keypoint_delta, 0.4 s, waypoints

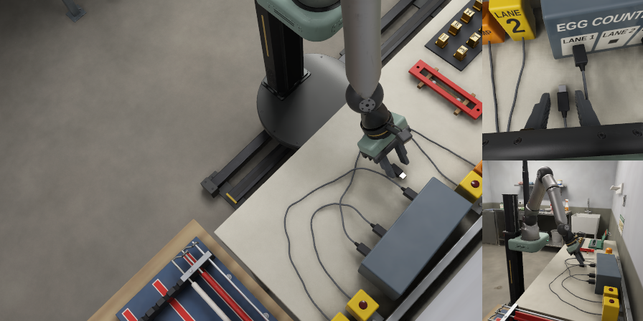R 214 1169 435, 37 84 -40, -73 0 -68, 36. Camera 1204, -12 92 37, 99 13 0

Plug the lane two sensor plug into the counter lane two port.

R497517500501500503502500502
